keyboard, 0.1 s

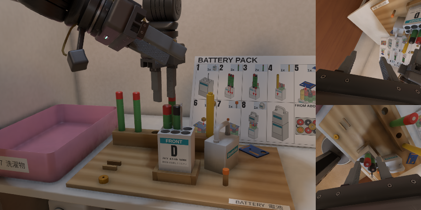R 10 164 673, -1 100 1, 67 0 75, 40. L 18 48 487, 84 50 22, -37 22 90, 60. Camera 1178, -1 27 96, 100 4 0

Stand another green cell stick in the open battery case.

R> a10 r2 w20 q2
